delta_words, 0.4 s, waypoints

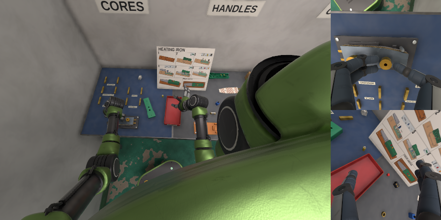R 94 793 497, -15 58 80, 59 -60 54, 126, tips 0 -75 146, 12 74 147, -12 74 147. L -328 895 376, 5 100 -1, -99 6 11, 28, tips 0 23 129, 12 -22 130, -12 -22 131. Base. Head -28 63. Camera 945, 0 89 45, 100 0 0

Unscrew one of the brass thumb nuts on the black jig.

R left 1 away 1t500500500i500500500m500500500 L right 0 tipaway 1 cw 55 open 1t500499500i500500500m500500500 B500500500
